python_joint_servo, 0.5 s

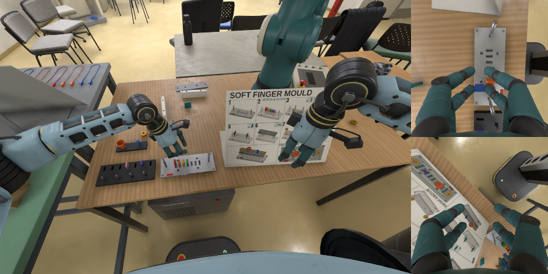R joints 77 85 -66 137 -83 98 97, 328 -284 210, 0 0 -100, -72 69 0, 48, tips 19 -32 131, 19 32 131, -19 32 131, -19 -32 131. L joints 74 36 -86 99 -94 69 -118, 464 42 91, 0 -34 -94, -100 -1 0, 14, tips 19 15 131, 19 -15 131, -19 -16 131, -19 16 131. Torso joints 648. Base. Camera 127 -11 590, 60 -8 -79, -13 -99 0
right.servo_j([1.339, 1.478, -1.156, 2.398, -1.448, 1.710, 1.689])
right.gripper.move(0.048)
right.move_thumb(0.019, -0.032, 0.131)
right.move_index(0.019, 0.032, 0.131)
right.move_middle(-0.019, 0.032, 0.131)
right.move_ring(-0.019, -0.032, 0.131)
left.servo_j([1.298, 0.629, -1.506, 1.733, -1.644, 1.205, -2.065])
left.gripper.move(0.014)
left.move_thumb(0.019, 0.015, 0.131)
left.move_index(0.019, -0.015, 0.131)
left.move_middle(-0.019, -0.016, 0.131)
left.move_ring(-0.019, 0.016, 0.131)
torso.move(0.648)
base.move(0.000, 0.000, 0.000)

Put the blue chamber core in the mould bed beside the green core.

right.servo_j([1.339, 1.478, -1.156, 2.398, -1.447, 1.709, 1.689])
left.servo_j([1.244, 0.497, -1.563, 1.726, -1.762, 1.140, -1.922])
left.move_thumb(0.019, 0.016, 0.131)
left.move_middle(-0.019, -0.008, 0.129)
left.move_ring(-0.019, 0.008, 0.128)
